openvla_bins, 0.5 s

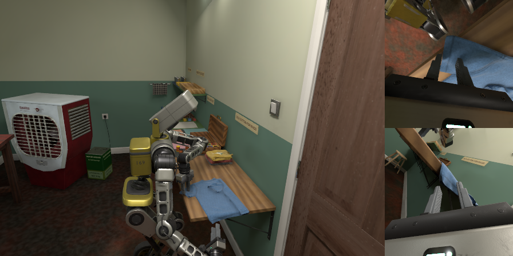R 118 513 1193, 7 -61 79, 45 -68 -57, 33. L -39 378 1404, 5 97 24, 63 -22 75, 31. Base. Camera 1570, 3 -95 -31

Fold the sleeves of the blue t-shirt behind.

129 120 141 120 123 126 107 128 128 128 128 128 128 71 128 128 128
